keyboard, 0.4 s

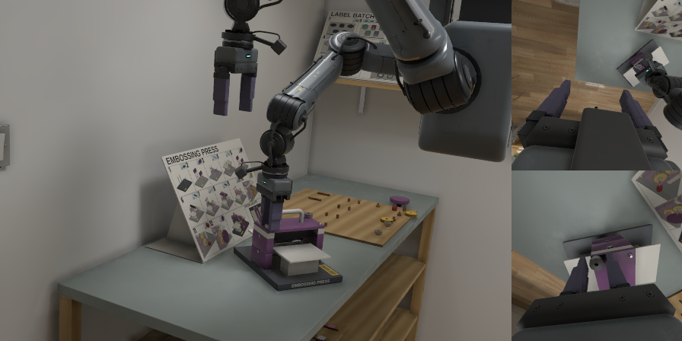R 73 468 1431, 0 100 0, -43 0 90, 34. L -34 159 1237, 0 100 0, 47 0 88, 94. Base. Camera 1459, 2 23 97, 100 -8 0

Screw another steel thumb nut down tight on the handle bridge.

R> q51
